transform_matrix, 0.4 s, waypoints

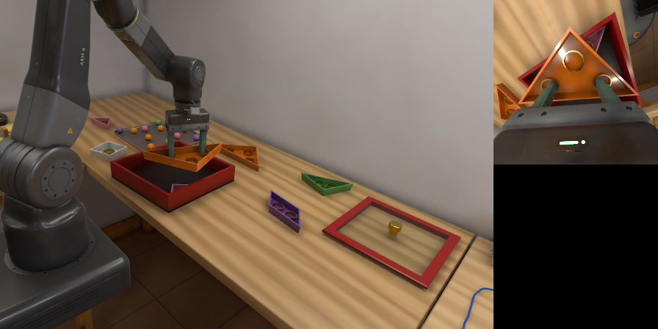R 455 66 115, 1 0 -100, -94 35 -1, 77. Base. Camera -105 -668 538, 67 60 -44, 70 -71 9
matrix: -0.351 -0.936 0.006 0.455 -0.936 0.351 0.000 0.066 -0.002 -0.005 -1.000 0.115; gripper: 0.077
base: 0.000 0.000 0.000

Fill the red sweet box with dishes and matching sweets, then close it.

matrix: 0.041 -0.999 0.000 0.449 -0.999 -0.041 0.004 0.179 -0.004 0.000 -1.000 0.111; gripper: 0.075
